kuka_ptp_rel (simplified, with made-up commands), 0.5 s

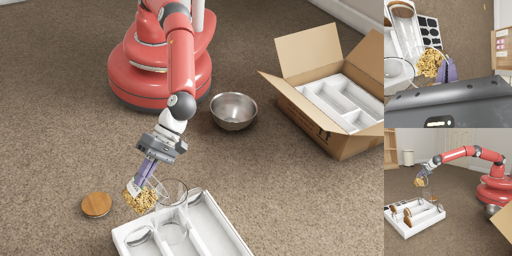R joints -34 71 -23 40 -24 41 -9, 846 258 335, 70 -27 -66, 51 -44 73, 3. Torso joints 26. Camera 1457 553 1138, -71 -19 -67, -28 96 3

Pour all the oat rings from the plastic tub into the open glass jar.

PTP_REL {A1 -0.21, A2 -0.19, A3 -0.12, A4 0.50, A5 -0.06, A6 -0.21, A7 0.21}
GRIP(0.4)
